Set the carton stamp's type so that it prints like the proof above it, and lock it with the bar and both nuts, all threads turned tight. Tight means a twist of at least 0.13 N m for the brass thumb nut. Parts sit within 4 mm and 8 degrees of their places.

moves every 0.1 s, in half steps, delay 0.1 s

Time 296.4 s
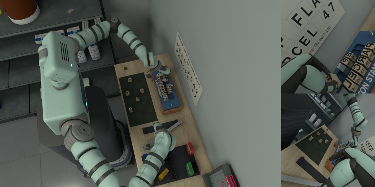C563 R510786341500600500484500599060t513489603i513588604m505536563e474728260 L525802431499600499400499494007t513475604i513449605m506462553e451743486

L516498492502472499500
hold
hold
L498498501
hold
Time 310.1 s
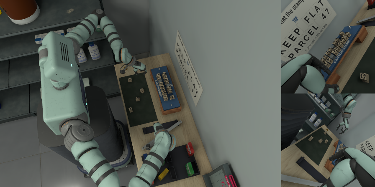C563 R509786340500600500484500599060t513489603i513588604m505536563e474728259 L488796437500600500400500498017t512481604i513440606m505463562e429742500

B500467497
B500467497
B500478498
hold
hold
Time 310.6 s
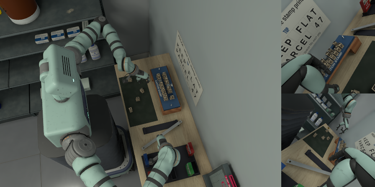C563 R513787322500600502485498599060t513489603i513588604m505536563e476728246 L493795420500600501400500499017t512481604i513440606m505463562e433742488

hold
hold
hold
hold
hold
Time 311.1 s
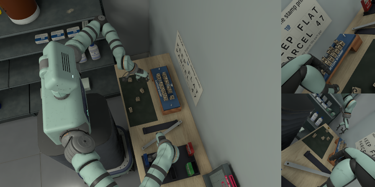C563 R512786327500600500485500599060t513489603i513588604m505536563e476728246 L492796424500600500400500499017t512481604i513440606m505463562e433742488

hold
hold
hold
L492502506
R499498498 L486508509
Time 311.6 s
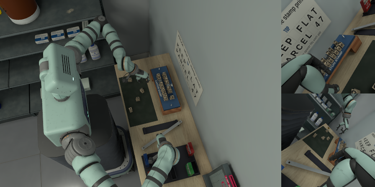C563 R512786326500600500485500599060t513489603i513588604m505536563e476728246 L492796423500600500400500499017t512481604i513440606m505463562e433742488

L474518521
L463528532
L452538544
L444544552
L441546556500498500500
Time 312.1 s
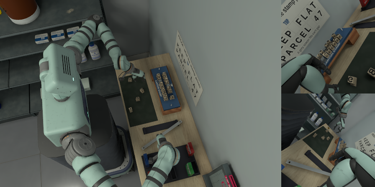C563 R513786326500600500485500599060t513489603i513588604m505536563e476728246 L483804432500600500400500499017t512481604i513440606m505463562e418742493

L444546554
L450540546
L460532538
L473522526
L482512514
